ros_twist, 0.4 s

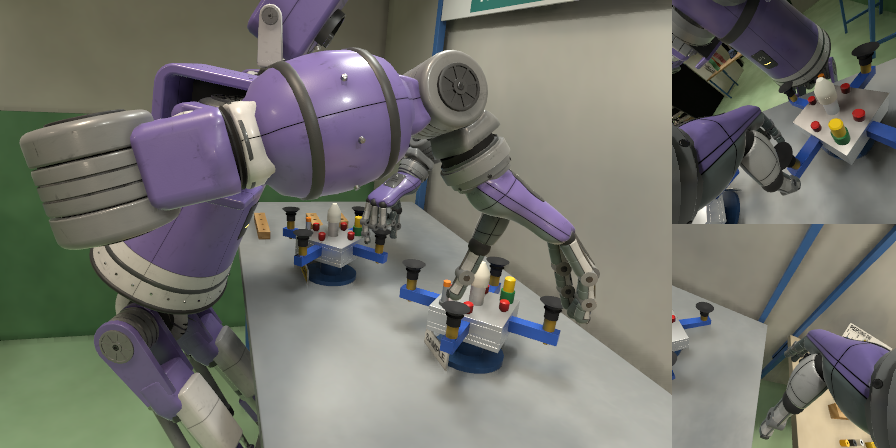R 433 -369 250, 0 0 -100, 100 0 0, 96, tips 15 -12 123, 21 106 124, 4 106 125, -13 107 122. L 290 147 127, 0 -1 -100, 74 67 0, 36, tips 15 -12 125, 15 -82 126, 6 -44 74, -10 -40 66. Base. Camera 289 -857 468, -9 95 -31, 99 12 6

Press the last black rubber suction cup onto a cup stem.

right_twist: {linear: {x: 0.000, y: 0.000, z: 0.000}, angular: {x: 0.00, y: 0.00, z: 0.00}}
right_gripper: {position: 0.096}
right_thumb: {thumb_x: 0.000, thumb_y: 0.000, thumb_z: 0.000}
right_index: {index_x: 0.000, index_y: 0.000, index_z: 0.000}
right_middle: {middle_x: 0.000, middle_y: 0.000, middle_z: 0.000}
right_ring: {ring_x: 0.000, ring_y: 0.000, ring_z: 0.000}
left_twist: {linear: {x: 0.025, y: -0.044, z: 0.131}, angular: {x: 0.00, y: 0.00, z: 0.00}}
left_gripper: {position: 0.036}
left_thumb: {thumb_x: 0.000, thumb_y: 0.000, thumb_z: 0.000}
left_index: {index_x: 0.000, index_y: 0.000, index_z: 0.000}
left_middle: {middle_x: 0.000, middle_y: 0.000, middle_z: 0.000}
left_ring: {ring_x: 0.000, ring_y: 0.000, ring_z: 0.000}
cmd_vel: {linear: {x: 0.000, y: 0.000}, angular: {z: 0.000}}
